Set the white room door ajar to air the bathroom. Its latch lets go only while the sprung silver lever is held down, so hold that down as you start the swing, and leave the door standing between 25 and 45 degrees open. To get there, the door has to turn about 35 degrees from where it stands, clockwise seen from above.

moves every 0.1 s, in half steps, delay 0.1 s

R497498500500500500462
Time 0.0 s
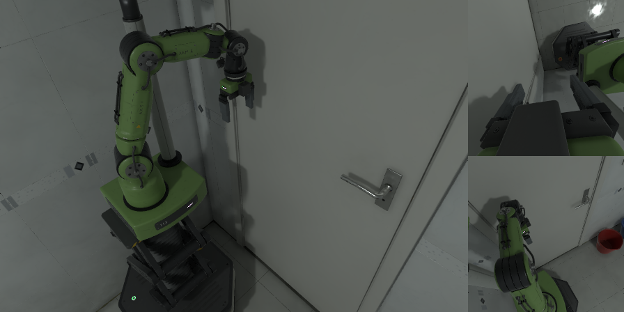C543 R492655470500600500427500431094e436584438

R507500487502500496500
R526502468507502490500
R546506445512502483500
R562508430516502478500
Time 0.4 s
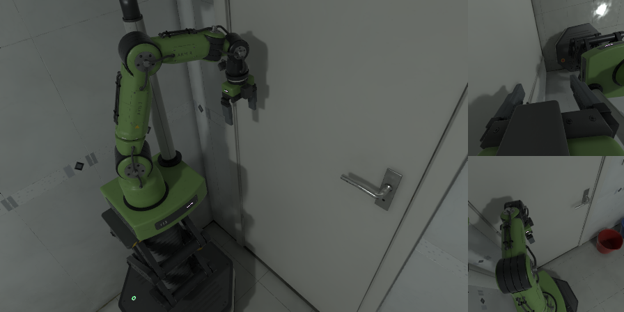C543 R495655466504600503427505432094e435584437

R569510422518502474500
R570510421518504474500
R570510421518504474500
R573510421518504474500
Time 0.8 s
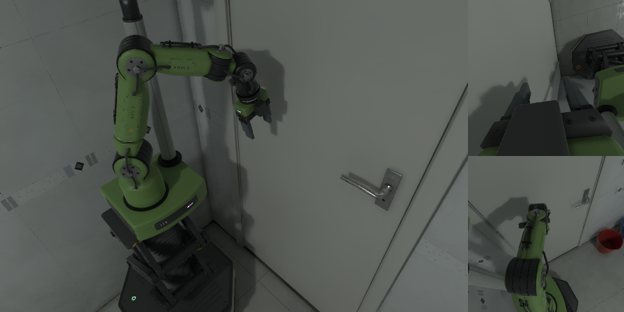C543 R510658450522596515428526435061e435583430

R571508422518502474500
R571508422518502474500
R573510421518504474500
R574510423518504474500
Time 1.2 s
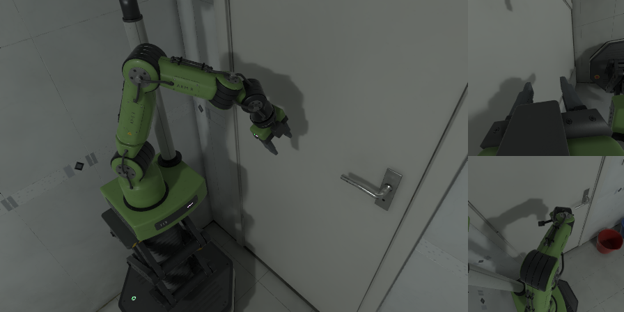C543 R525660434539588526434547441056e441586423

R573510424516502472500
R574510425516502472500
R576512429518504474500
R579514432518504474500
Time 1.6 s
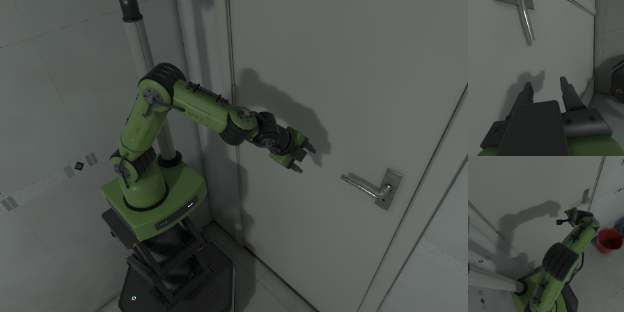C543 R541663418555576535443565449056e451592411

R582516437519504473500
R586518444519502473500
R586524461518502474500
R583528484516502475500
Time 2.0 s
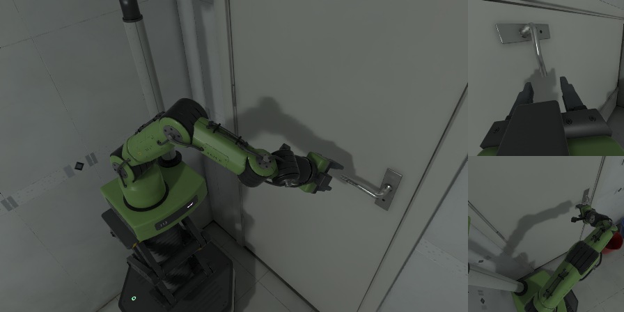C543 R559667405568559543455580460056e463606396

R570530506511502481500
R556528520505502491486
R538520526
R524514522
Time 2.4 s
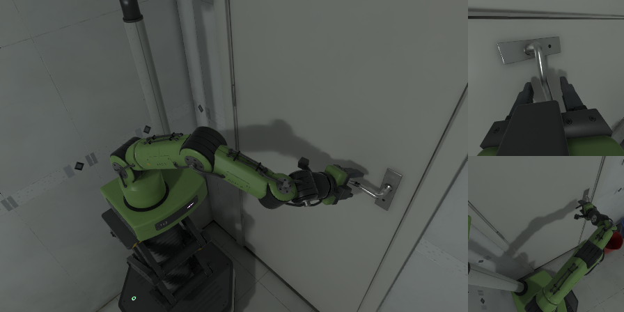C543 R573674406574549546463587466056e472622390

R513506513
R504502505
hold
R497496502500500500460
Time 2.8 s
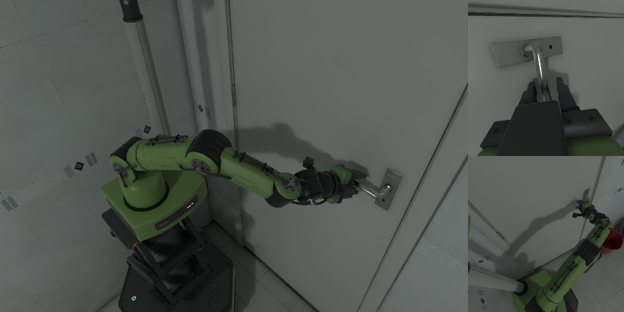C543 R576676408574549546463587466042e475625392

R497496502500500500460
R497496502500500500472
R497498500
hold
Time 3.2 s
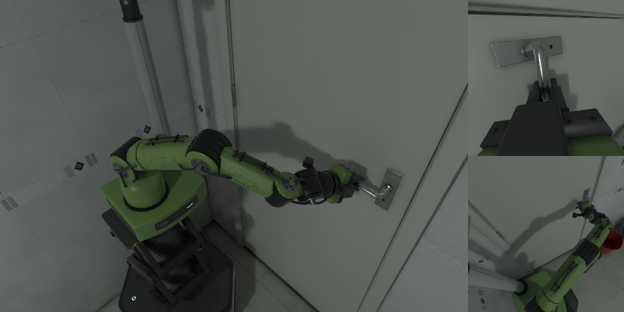C543 R576676408574549546464586465021e475625392

hold
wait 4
R496496501
hold
hold
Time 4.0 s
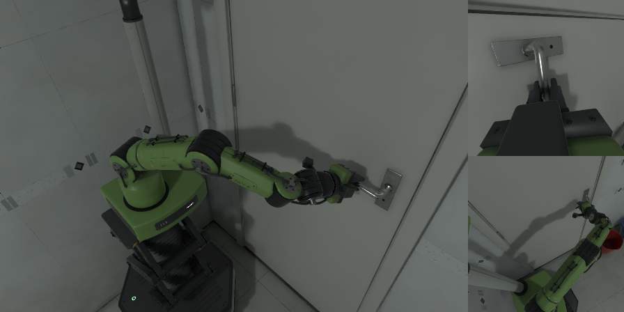C543 R576676408574549546464586464020e475625392

R496496501503502500500
R496504498496502495500
R498512497490502490500e505494516
R500524497482502483500
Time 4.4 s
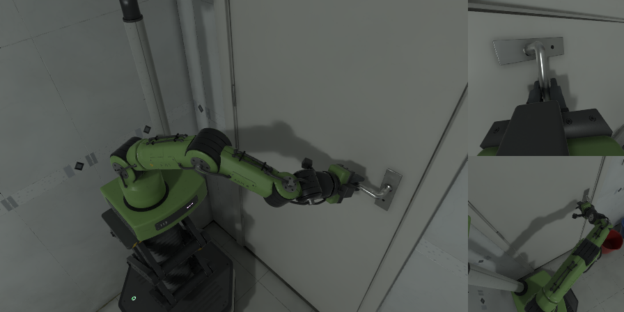C543 R576675408576548545468587462019e475624392

R504534495479502479500
R505538491476502478500
R507540487476504478500
R509542483474504480500
